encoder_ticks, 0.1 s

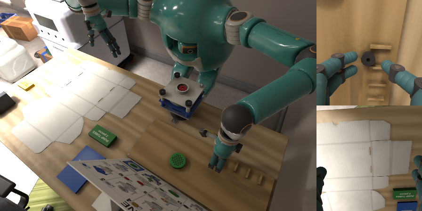R joints 116 77 -44 114 112 -115 -19, 439 -220 957, 0 0 -100, 0 100 0, 126, tips 0 -75 146, 12 74 147, -12 74 147. L joints 114 87 -82 90 100 -83 29, 561 376 780, 0 0 -100, -100 0 0, 35, tips 0 27 145, 12 -25 147, -12 -26 147. Torso joints 294. Base. Camera 882 392 1406, -51 -40 -77, -55 83 -7
3369,2928,1551,3345,3326,744,1832,126,0,-75,146,12,74,147,-12,74,147,3340,3036,1118,3077,3185,1101,2377,35,0,27,145,12,-25,147,-12,-26,147,294,0,0,2048

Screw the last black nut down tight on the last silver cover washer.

3369,2928,1551,3345,3326,744,1832,126,0,-75,146,12,74,147,-12,74,147,3326,3031,1116,3078,3179,1117,2379,35,0,27,145,12,-26,147,-12,-26,147,294,0,0,2048
